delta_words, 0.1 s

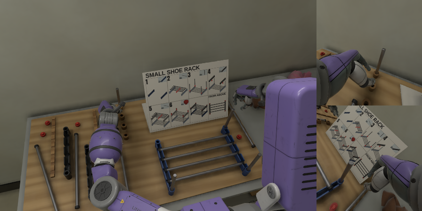R 404 825 685, 1 100 0, -64 0 77, 11, tips 15 29 124, 15 65 126, 7 43 74, -10 40 66. L -172 878 693, 38 77 52, 80 1 -60, 15, tips 15 -26 124, 15 -68 126, 6 -43 74, -10 -40 66. Base. Camera 982, 2 77 63, 100 -3 0

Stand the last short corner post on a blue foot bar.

R right 0 tipaway 0 close 1t500500500i500500500m500500500r500500500 L left 14 down 7 away 32 tipaway 2 ccw 7 tipright 2 open 1t500500500i500501500m500500500r500500500
